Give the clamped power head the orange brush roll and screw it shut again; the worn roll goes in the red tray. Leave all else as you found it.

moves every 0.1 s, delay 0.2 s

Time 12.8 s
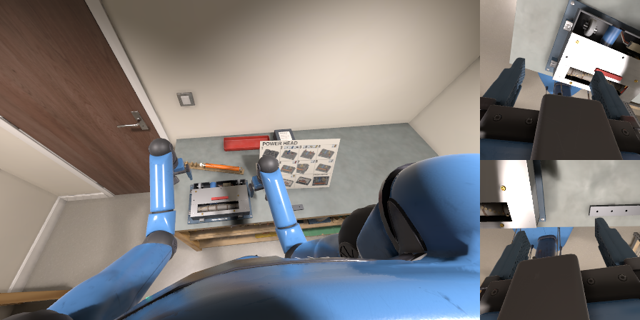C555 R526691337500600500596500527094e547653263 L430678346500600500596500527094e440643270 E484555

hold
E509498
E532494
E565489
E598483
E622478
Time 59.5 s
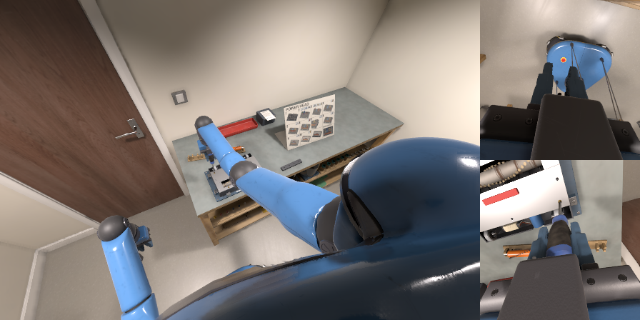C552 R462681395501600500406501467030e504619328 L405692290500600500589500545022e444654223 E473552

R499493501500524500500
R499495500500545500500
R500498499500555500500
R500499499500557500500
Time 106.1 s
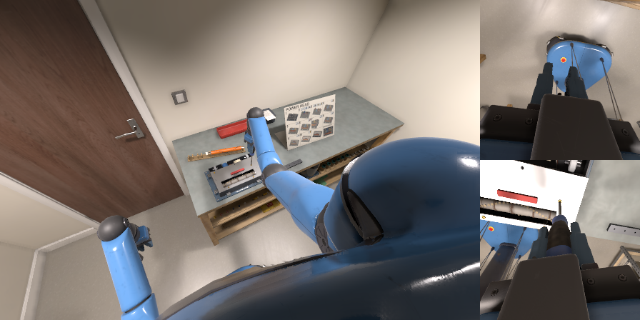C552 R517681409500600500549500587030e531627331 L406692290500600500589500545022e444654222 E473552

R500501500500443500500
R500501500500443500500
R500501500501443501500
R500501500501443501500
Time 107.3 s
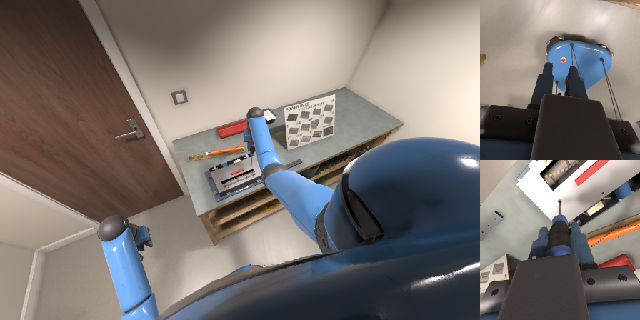C552 R517681409500600500400500505030e531627331 L406692290500600500589500545022e444654223 E473552

R499494500501504500500
R499494500500524500500
R500497499500546501500
R500498500500556501500
R500499500500557500500
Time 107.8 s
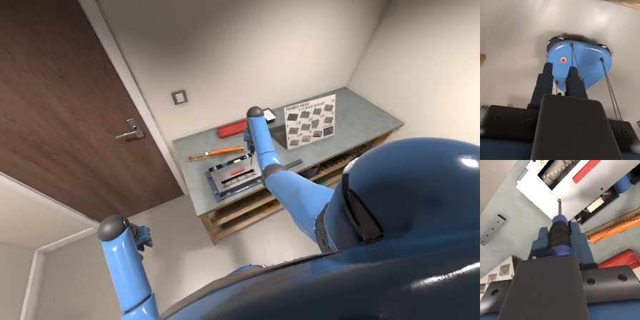C552 R517679409500600500405500530030e531627330 L406692289500600500589500545022e444654222 E473552

R500499500500557500500
R500500500500557500500
R500500501499556500500
R500499501500556500500
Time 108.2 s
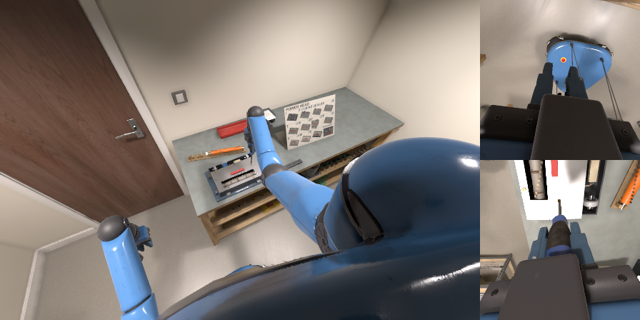C552 R517679409500600500461499592030e531627330 L406692289500600500589500545022e444654222 E473552

R500499500500557500500
R500499499500557501500
R500499500500557501500
R501500500500557500500
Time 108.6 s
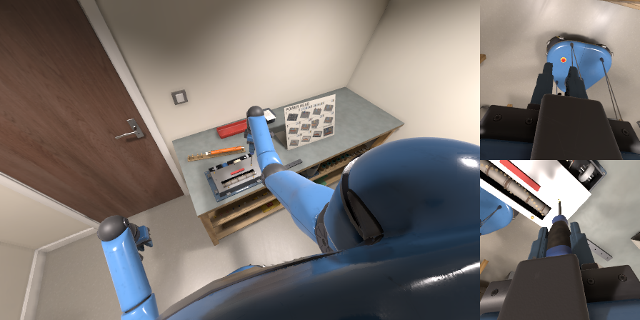C552 R517679409500600500545500589030e531627331 L406692289500600500589500545022e444654222 E473552

R501499500500557500500
R500499500500557500500
R500500500500557501500
R500499500500557501500
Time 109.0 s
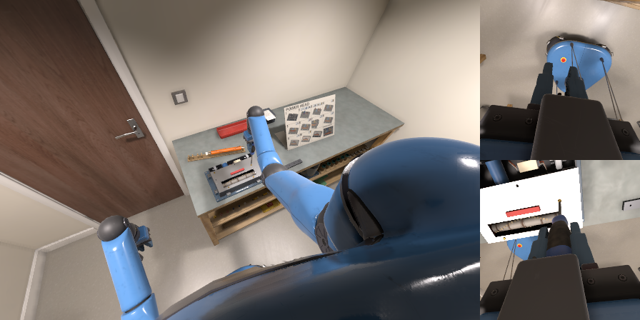C552 R517679409500600500597500523030e531627331 L406692289500600500589500545022e444654222 E473552

R501499499500557500500
R501499499500557500500
R501500499500557500500
R500500500500557501500
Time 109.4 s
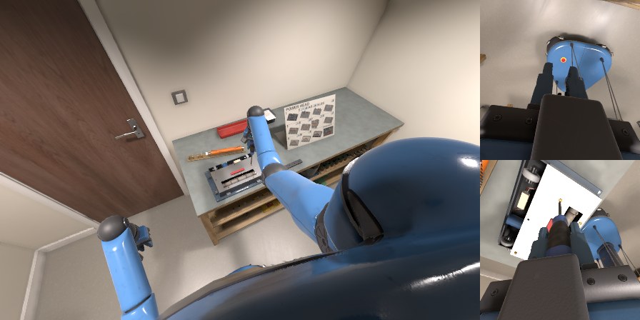C552 R517679409500600500581500441030e531627331 L406692289500600500589500545022e444654222 E473552

R500499500500557501500
R500500499500553500500
R500503499500532500500
R500506499500507500500
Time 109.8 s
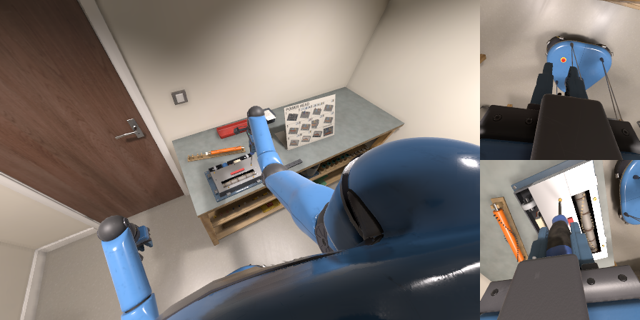C552 R518679409500600500507500400030e531627331 L406692289500600500589500545022e444654222 E473552

R500505500500478500500
R500502500500455500500
R500501500500445500500
R500501501500443500500
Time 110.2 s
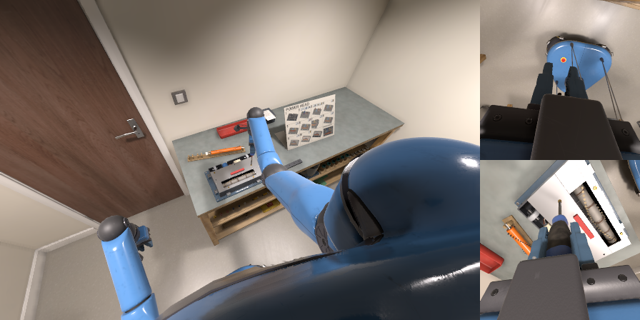C552 R518681409500600500513500401030e531627331 L406692290500600500589500545022e444654222 E473552

R499501501500443500500
R499501500500443500500
R499501500500443500500
R500501500500443500500
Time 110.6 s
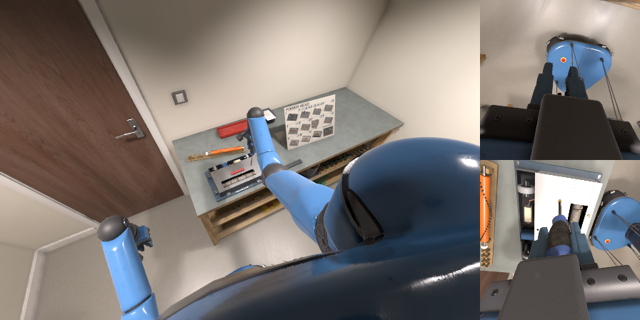C552 R517681410500600500584500446030e531627331 L406692290500600500589500545022e444654222 E473552

R499501500500443500500
R499501500500443500500
R499501500500443500500
R500501500500443500500
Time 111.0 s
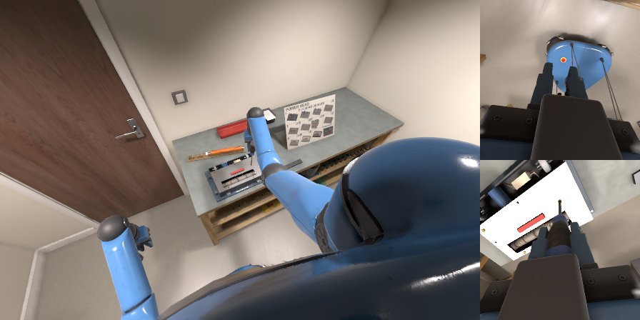C552 R517681410500600500596500530030e531627331 L406692290500600500589500545022e444654222 E473552

R500501500500443500500
R500501500500443500500
R500501500501443500500
R500501500501443500500
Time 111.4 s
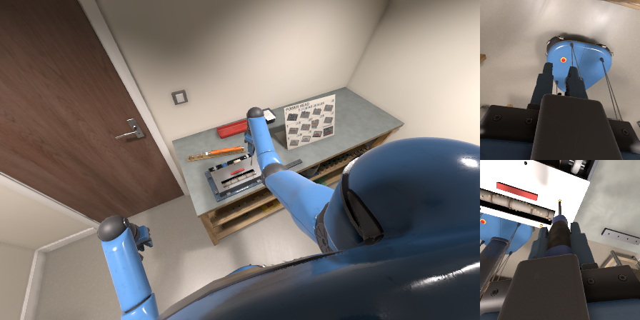C552 R517681409500600500539500592030e531627331 L406692290500600500589500545022e444654222 E473552

R500501500500443500500
R500501500500444500500
R500501500501444500500
R500502500501443500500
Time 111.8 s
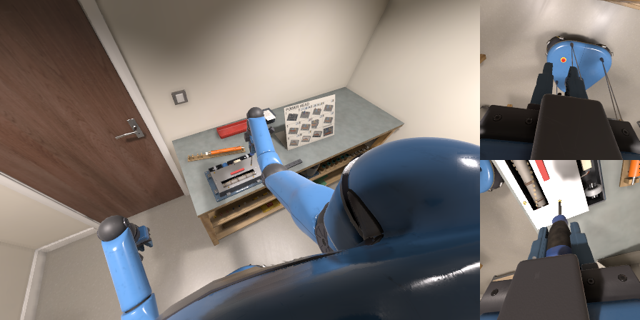C552 R517681409500600500455500589030e531627331 L406692290500600500589500545022e444654222 E473552

R500502500500442500500
R500502500500446500500
R500502500500467500500
hold
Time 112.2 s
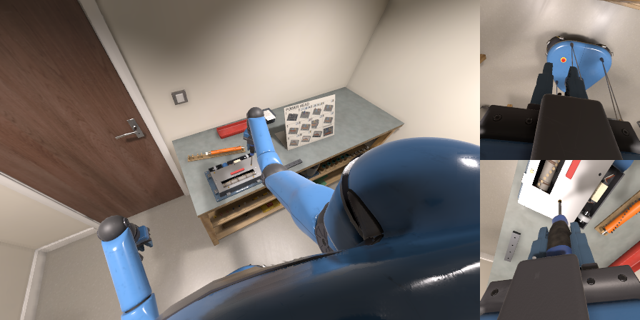C552 R517681409500600500403500524030e531627331 L406692290500600500589500545022e444654223 E473552

hold
hold
R500497500
R500494500500504501500
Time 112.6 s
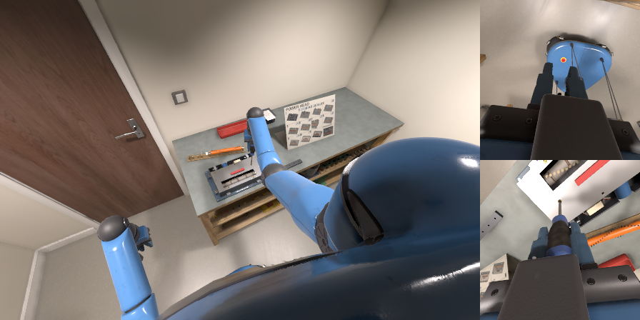C552 R517681409500600500400500505030e531627331 L406692290500600500589500545022e444654223 E473552

R499494500500522501500
R500497500500542500500
R500499500500551500500
R500499500500553500500
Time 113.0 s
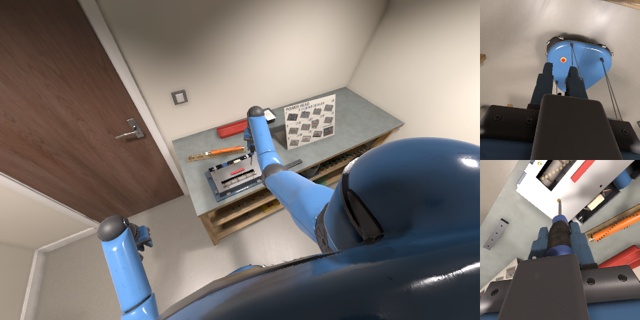C552 R517679409500600500407500537030e531627330 L406692289500600500589500545022e444654222 E473552

R500499500500553500500
R499499500500552500500
R499499500500552500500
R500499500500553500500
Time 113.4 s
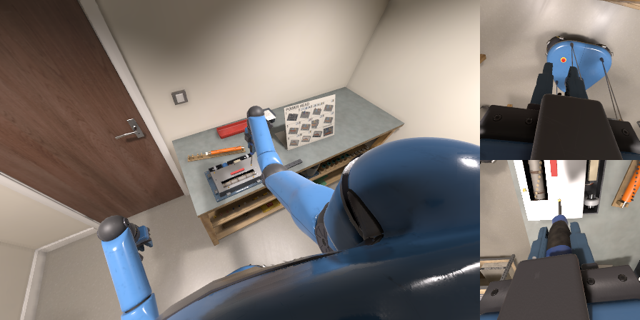C552 R517679409500600500462500593030e531627331 L406692289500600500589500545022e444654222 E473552

R500499500500552500500
R500500500500552501500
R500500500500553501500
R501499500500553500500
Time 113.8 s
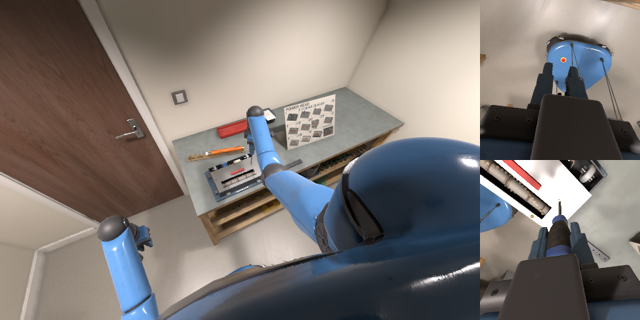C552 R517679409500600500540500592030e531627331 L406692289500600500589500545022e444654222 E473552

R501499501500552500500
R500499500500552501500
R500499500500553501500
R501500500500549500500
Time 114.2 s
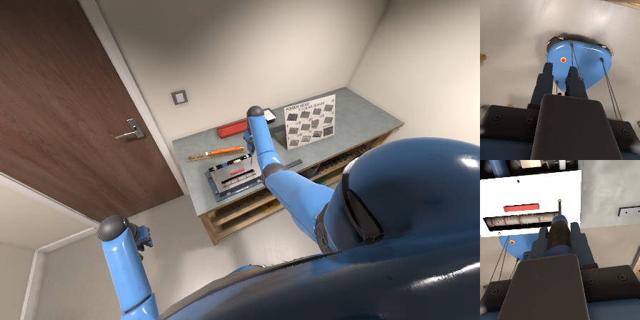C552 R517679409500600500594500535030e531627331 L406692289500600500589500545022e444654222 E473552

R501504500500530500500
R500507499500507500500
R500505499500479500500
R499502500500457500500
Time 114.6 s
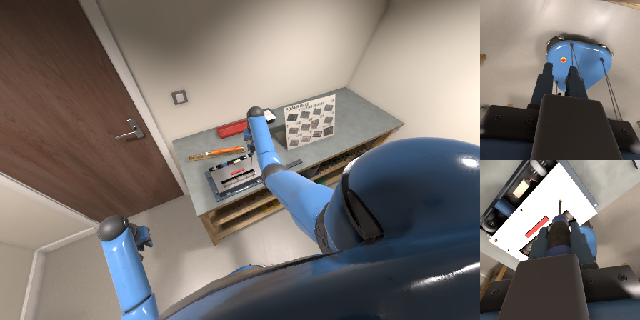C552 R517681409500600500600500490030e531627331 L406692289500600500589500545022e444654222 E473552

R499501500500448500500
R499501500500446500500
R500501500500447500500
R500501500500447500500
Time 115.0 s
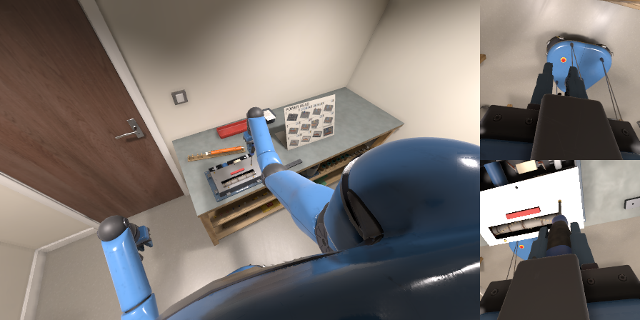C552 R517681410500600500581500559030e531627331 L406692290500600500589500545022e444654222 E473552

R500501499500446500500
R500501499500446500500
R500501499500447500500
R500501500500447500500
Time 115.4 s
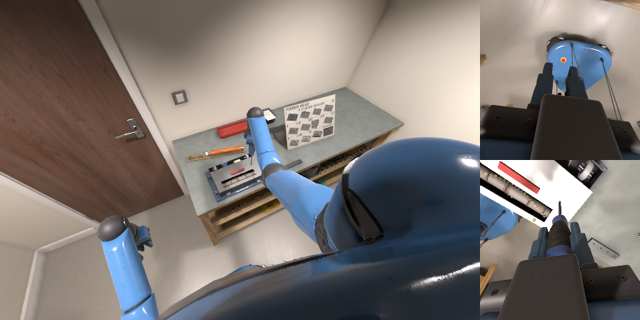C552 R517681409500600500512500599030e531627331 L406692289500600500589500545022e444654222 E473552

R500501500500447500500
R500501499500446500500
R500501499501446500500
R500501500500450500500
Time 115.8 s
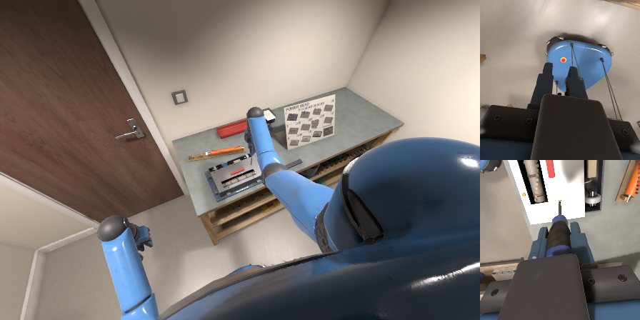C552 R517681409500600500436500577030e531627331 L406692290500600500589500545022e444654222 E473552

R500501500500469500500
hold
hold
hold
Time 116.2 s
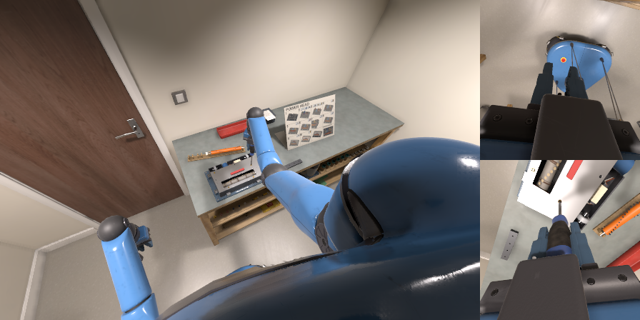C552 R517681409500600500408500539030e531627331 L406692290500600500589500545022e444654222 E473552

R500494500
R500487500
R500482500
R500483500
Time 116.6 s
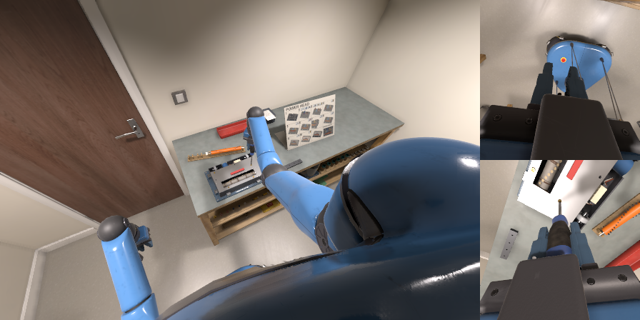C552 R517678409500600500408500539030e531627330 L406692289500600500589500545022e444654222 E473552

R500489500
hold
hold
hold
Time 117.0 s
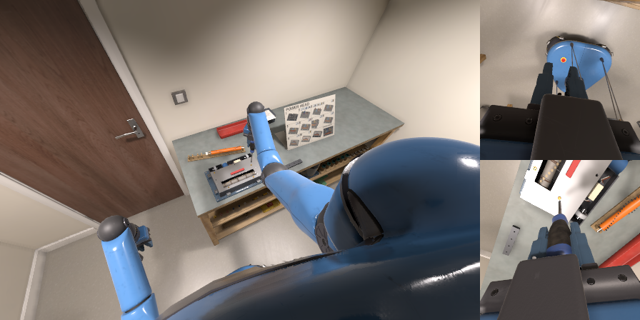C552 R517674409500600500408500539030e531627331 L406692289500600500589500545022e444654222 E473552

R500499500 B496500500
B484499498
B468498496
B457497494
B454497494
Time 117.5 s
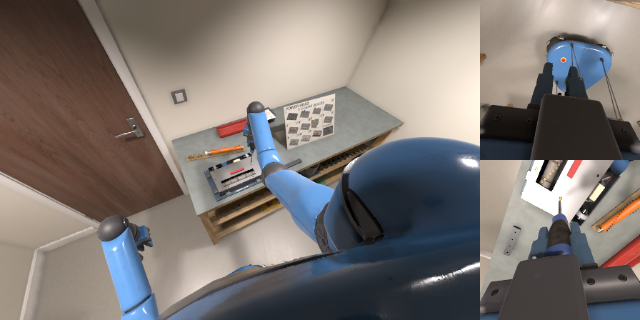C552 R518675408501600499408501539030e534626326 L406693288501600499589500545022e447654218 E473552

B460498495
B474499496
hold
hold
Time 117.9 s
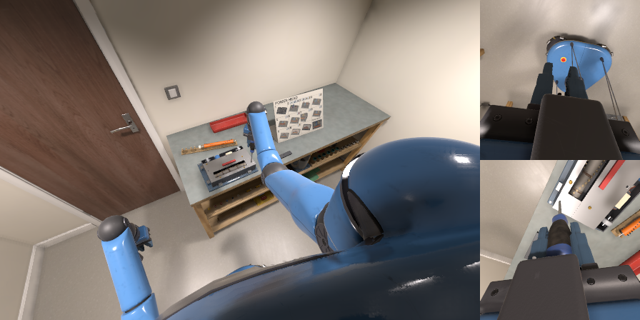C551 R516672410499600501408499539030e529627334 L404692291499600501589500545022e442654225 E473552

hold
hold
hold
hold
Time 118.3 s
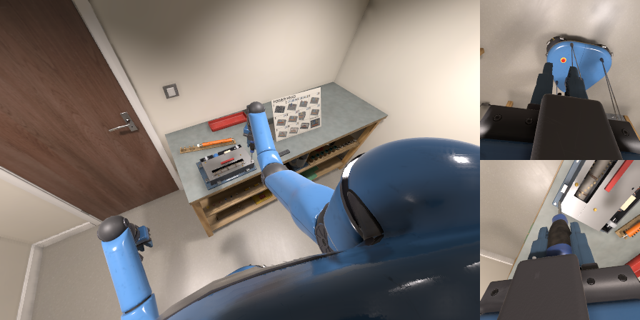C552 R518675408500600499408501539030e533626328 L406693288500600500589500545022e446654220 E473552

hold
hold
L497502504500500500500
hold
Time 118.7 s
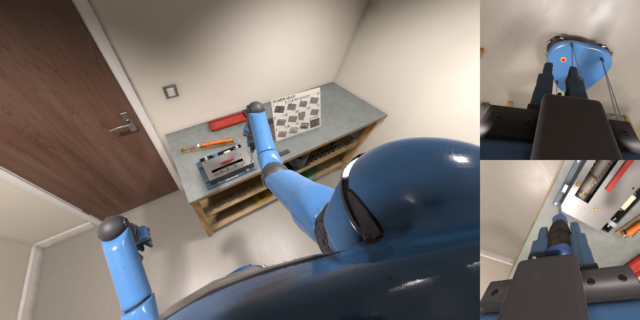C552 R517673410500600500408499539030e530627333 L405692290500600501589500545022e443654224 E473552

R498501502500507500500 B500500500
R498499499500528500500
R497498497500547500500
R495498498500554500500 L502498497
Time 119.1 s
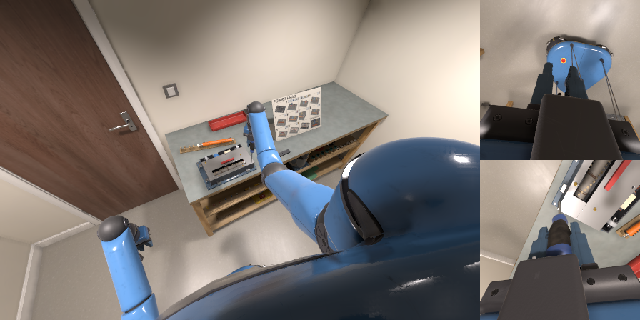C552 R517674408500600500412500548030e532626330 L406693289500600500589500545022e445654221 E473552

R493500500500555500500
R492501502500556500500 L499501501
R493502502500556500500
R494501501500555500500
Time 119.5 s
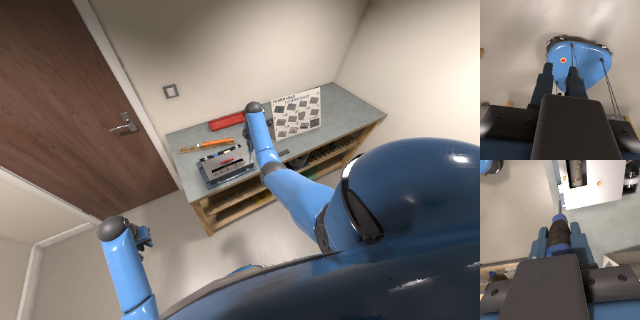C552 R514674409500600500475500597030e529626332 L406692290500600501589500545022e444654223 E473552

R494500500500556500500
R494499499500556500500
R494500499500555500500
R494500500500555500500
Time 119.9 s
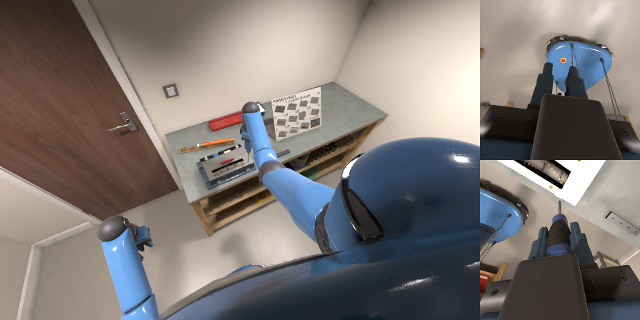C552 R511675410500600500557500582030e528625332 L406692289500600500589500545022e444654222 E473552

R493501501500556500500
R493501501500556500500
R494500500500556500500
R494500499501556500500
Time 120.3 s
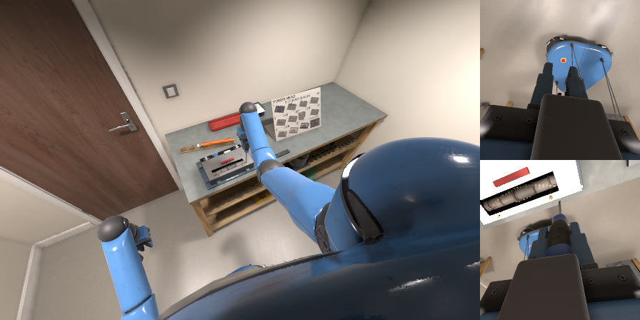C552 R508675410501600499599500512030e526624333 L406692289500600500589500545022e444654222 E473552

R494500499501555500500
R494500499500555500500
R494500500500556500500
R493501500500556500500
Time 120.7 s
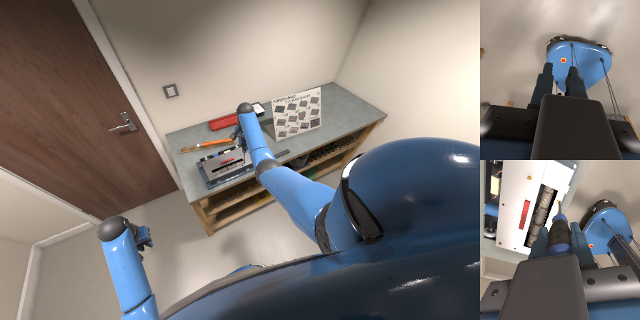C552 R506675410501600500574499433030e525623333 L406692289500600500589500545022e444654222 E473552

R493501500501556500500
R494500500501555500500
R494500500500555500500
R494500500500556500500
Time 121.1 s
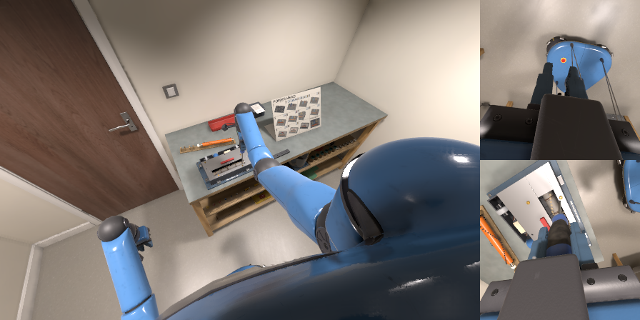C552 R503676410501600500498500400030e524623333 L406692289500600500589500545022e444654222 E473552

R494501499501554500500
R494504499501547500500
R496506500500537500500
R498503500500520500500
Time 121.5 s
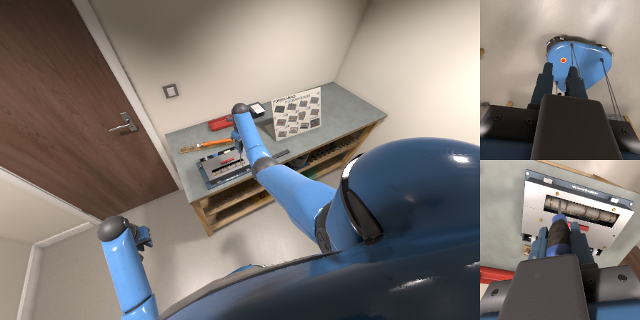C552 R500677410500600500426500433030e522622333 L406692289500600500589500545022e444654222 E473552

hold
hold
R501499500500500500500
R501499499
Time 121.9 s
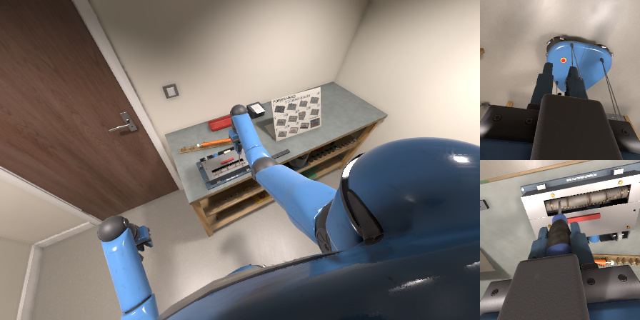C552 R499678410501600500411500454030e522622333 L406692289500600500589500545022e444654222 E473552

R503497496
R504497494500501500500
hold
hold
R500499500
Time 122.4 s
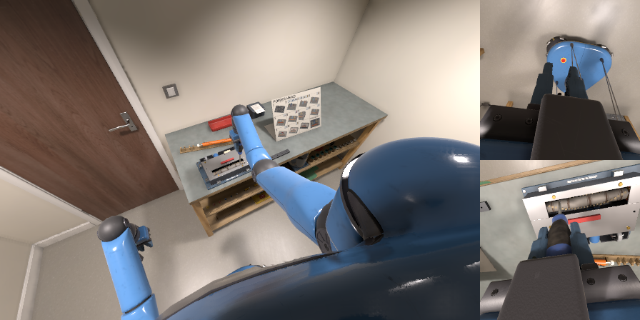C552 R500677408500600500411500455030e523624332 L406692289500600500589500545022e444654222 E473552

hold
R502500500
R508505500
R512508500500499501500
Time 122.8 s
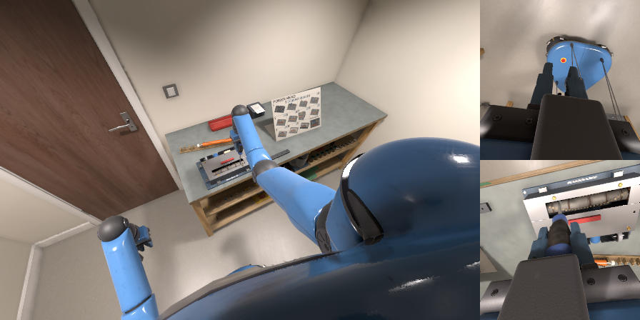C552 R501678408501600500411500455030e523624332 L406692289500600500589500545022e444654222 E473552

R508508500
R503506501
R501505500
R500505499500493500500
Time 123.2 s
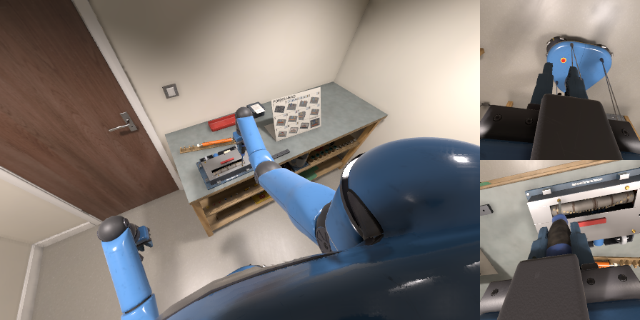C552 R504681409500600500411500454030e525624332 L406692289500600500589500545022e444654222 E473552

R500505499500473500500
R500505500499454500500
R500505501499446500500
R500505500500445500500
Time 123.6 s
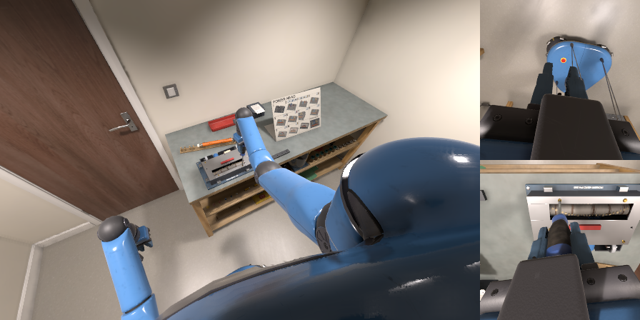C552 R504681409500600500435500424030e525624332 L406692290500600501589500545022e444654223 E473552

R501505500500445500500
R500505500500445500500
R500505501500445500500
R500505501500444500500
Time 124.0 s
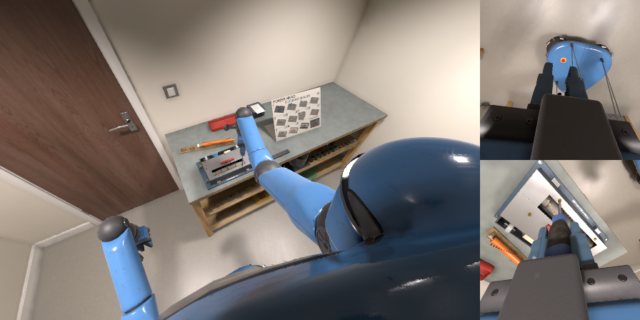C552 R504681409500600500512500401030e525624333 L406692290500600501589500545022e444654223 E473552

R500504501500444500500
R500504500500445500500
R500504500500446500500
R500504501500445500500
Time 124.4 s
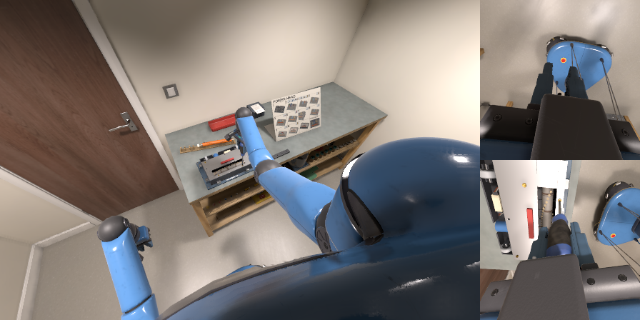C552 R504681409500600500582500443030e525624333 L406692290500600501589500545022e444654222 E473552

R500504501500445500500
R500504500501445500500
R499504500501445500500
R499504501500445500500
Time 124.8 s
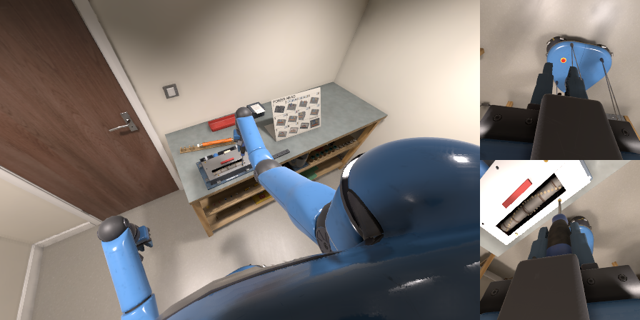C552 R504681409500600500598500522030e525624333 L406692290500600501589500545022e444654222 E473552

R499504501500445501500
R500504500500445501500
R499504500501445501500
R499504499501445501500
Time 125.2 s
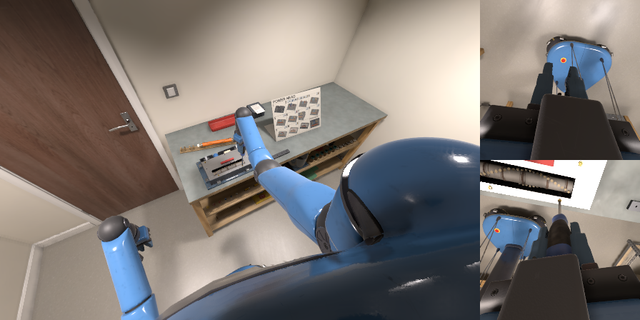C552 R504681409500600499549500587030e525624333 L406692290500600501589500545022e444654222 E473552

R499504499500444501500
R499504500500445500500
R499504500500445501500
R500504500500445501500
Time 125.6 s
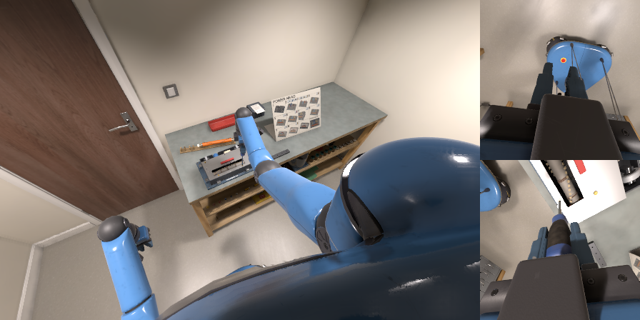C552 R504681409500600500469500595030e524624333 L406692290500600501589500545022e444654222 E473552

R500504499500445501500
R500504499500445501500
R500504499500444500500
R500504500500452500500
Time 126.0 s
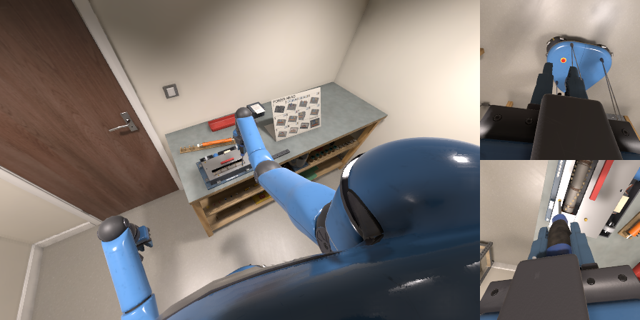C552 R504681409500600500408500540030e525624332 L406692290500600501589500545022e444654222 E473552

R500504500500473500500
R500504500500491500500
hold
hold
